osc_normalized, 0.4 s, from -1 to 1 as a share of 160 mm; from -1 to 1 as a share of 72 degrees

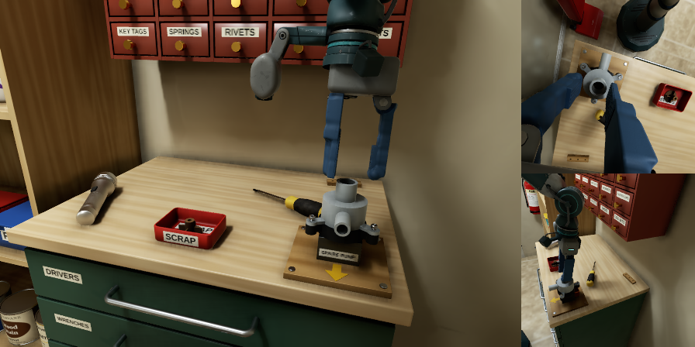R 419 -470 143, -15 8 -98, 39 92 2, 42. Camera 15 -307 284, 93 -13 -34, -13 -99 3

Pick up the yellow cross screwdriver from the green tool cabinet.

[0.003, -0.001, 0.014, 0.000, 0.000, 0.000, 0.07]
